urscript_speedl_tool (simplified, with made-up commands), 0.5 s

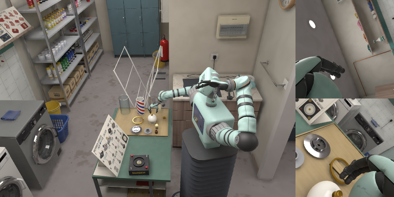R -20 1338 1701, 0 100 -1, -100 0 7, 42, tips 13 12 104, 20 66 105, 5 67 105. L 240 628 923, -71 21 -67, 68 44 -58, 81, tips 13 10 103, 18 -89 104, 3 -90 105. Base. Camera 2340, -3 57 82, 100 6 0

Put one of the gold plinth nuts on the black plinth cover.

right: speedl(in_tool([-0.206, 0.052, 0.067, 0.00, 0.00, 0.46]), a=5)
right: rq_move(122)
right: set_thumb([0.000, 0.000, 0.000])
right: set_index([0.000, 0.000, 0.000])
right: set_middle([0.000, 0.000, 0.000])
left: speedl(in_tool([0.000, 0.000, 0.000, 0.00, 0.00, 0.00]), a=5)
left: rq_move(0)
left: set_thumb([0.000, 0.000, 0.000])
left: set_index([0.000, 0.000, 0.000])
left: set_middle([0.000, 0.000, 0.000])
set_base([0.000, 0.000, 0.000])
